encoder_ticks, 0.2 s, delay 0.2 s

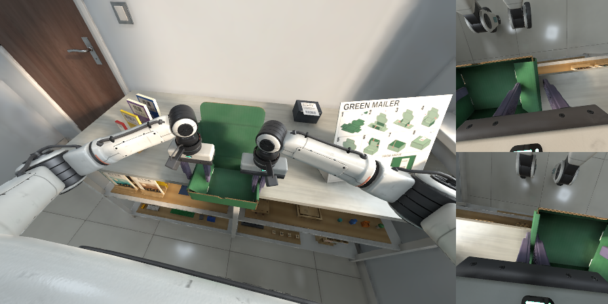R joints 65 18 -79 95 67 -95 72, 427 -36 806, 0 0 -100, -3 100 0, 8. L joints 53 40 -61 111 64 -102 63, 421 179 829, 2 1 -100, -4 100 1, 60. Torso joints 348. Base. Head 11 49. Camera 146 14 1314, 64 13 -75, 19 -98 0
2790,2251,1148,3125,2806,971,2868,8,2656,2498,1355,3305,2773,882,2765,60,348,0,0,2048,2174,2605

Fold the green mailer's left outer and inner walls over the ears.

2787,2250,1145,3123,2805,974,2866,0,2623,2513,1347,3275,2759,927,2728,60,348,0,0,2048,2174,2605
